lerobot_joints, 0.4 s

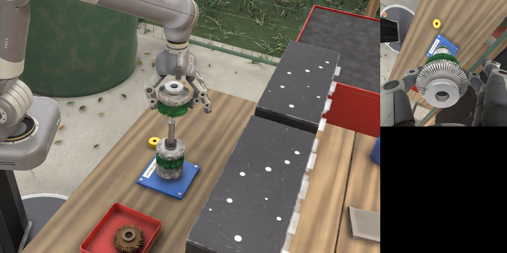R joints 10 9 10 94 -29 91 -36, 555 -16 297, 1 0 -100, 99 14 1, 83, tips 0 -57 176, 30 95 176, 0 49 178, -30 95 176. Torso joints 624. Camera 562 -985 1012, 4 77 -64, 100 1 7
{"j1.pos": 10.5, "j2.pos": 9.4, "j3.pos": 9.8, "j4.pos": 94.0, "j5.pos": -28.6, "j6.pos": 91.2, "j7.pos": -35.7, "grip.pos": 54, "thumb_x.pos": 0.0, "thumb_y.pos": -57.0, "thumb_z.pos": 175.9, "index_x.pos": 30.3, "index_y.pos": 95.1, "index_z.pos": 176.0, "middle_x.pos": 0.0, "middle_y.pos": 49.2, "middle_z.pos": 177.9, "ring_x.pos": -30.3, "ring_y.pos": 94.7, "ring_z.pos": 176.2, "t1.pos": 624.1}

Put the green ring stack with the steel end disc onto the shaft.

{"j1.pos": 11.3, "j2.pos": 9.3, "j3.pos": 9.1, "j4.pos": 94.4, "j5.pos": -28.3, "j6.pos": 90.8, "j7.pos": -36.2, "grip.pos": 45, "thumb_x.pos": 0.0, "thumb_y.pos": -26.7, "thumb_z.pos": 170.9, "index_x.pos": 30.3, "index_y.pos": 95.6, "index_z.pos": 175.8, "middle_x.pos": 0.0, "middle_y.pos": 5.0, "middle_z.pos": 166.0, "ring_x.pos": -30.3, "ring_y.pos": 94.8, "ring_z.pos": 176.1, "t1.pos": 624.3}
